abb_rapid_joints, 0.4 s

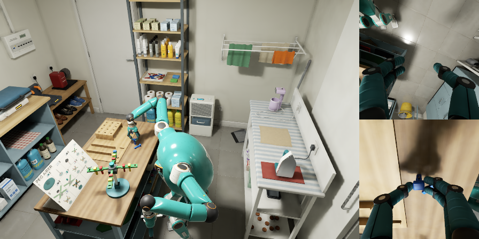R joints 110 131 -107 127 -84 72 41, 276 -491 887, -1 0 -100, -90 43 1, 20, tips 0 -20 146, 12 18 147, -12 17 147. L joints 133 129 -93 123 -72 104 103, 295 465 1042, 1 1 -100, 16 99 1, 59, tips 0 39 145, 12 -37 146, -12 -37 146. Torso joints 425. Base. Camera 322 1119 2201, -23 -78 -58, -96 29 -2
T_ROB_R: MoveAbsJ [110.2,131.4,-106.8,127.1,-84.3,72.3,41.5], vmax, fine, tool0;
T_ROB_R: g_MoveTo 20.3;
T_ROB_R: Set_thumb [0.0,-19.9,145.6];
T_ROB_R: Set_index [11.5,17.6,146.7];
T_ROB_R: Set_middle [-11.5,17.4,146.9];
T_ROB_L: MoveAbsJ [133.0,129.1,-92.8,123.1,-71.7,104.0,103.3], vmax, fine, tool0;
T_ROB_L: g_MoveTo 59.2;
T_ROB_L: Set_thumb [0.0,38.9,145.4];
T_ROB_L: Set_index [11.5,-37.5,146.3];
T_ROB_L: Set_middle [-11.5,-37.5,146.3];
Set_torso [424.7];
Set_base [0.0,0.0,0.0];

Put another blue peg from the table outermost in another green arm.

T_ROB_R: MoveAbsJ [114.8,133.6,-98.6,127.5,-78.7,83.6,39.8], vmax, fine, tool0;
T_ROB_R: g_MoveTo 3.7;
T_ROB_R: Set_thumb [0.0,-7.4,140.4];
T_ROB_R: Set_index [11.5,7.0,143.1];
T_ROB_R: Set_middle [-11.5,7.0,142.7];
T_ROB_L: MoveAbsJ [133.0,129.1,-92.7,123.1,-71.7,104.2,103.3], vmax, fine, tool0;
T_ROB_L: g_MoveTo 59.7;
T_ROB_L: Set_thumb [0.0,39.1,145.5];
T_ROB_L: Set_index [11.5,-37.8,146.3];
T_ROB_L: Set_middle [-11.5,-37.8,146.3];
Set_base [-0.1,0.0,0.0];
